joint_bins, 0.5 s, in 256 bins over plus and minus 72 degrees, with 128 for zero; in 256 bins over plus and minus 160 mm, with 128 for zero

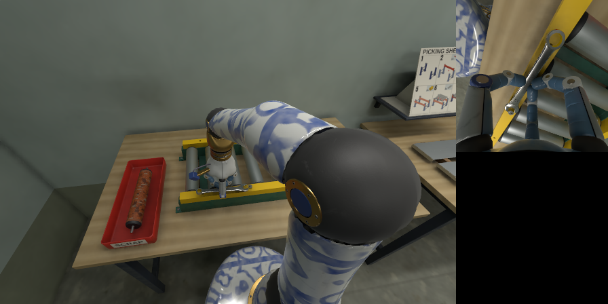R joints -64 3 -48 118 6 63 16, 373 111 106, -7 3 -100, 100 -4 -7, 8, tips 0 -19 133, 7 4 133, -7 5 133. Torso joints 412. Base. Camera 21 139 620, 71 -10 -70, -14 -99 0

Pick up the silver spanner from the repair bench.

128 130 129 130 127 125 129 0 128 128 128 128 128 128 128 128 128 128 128 128 128
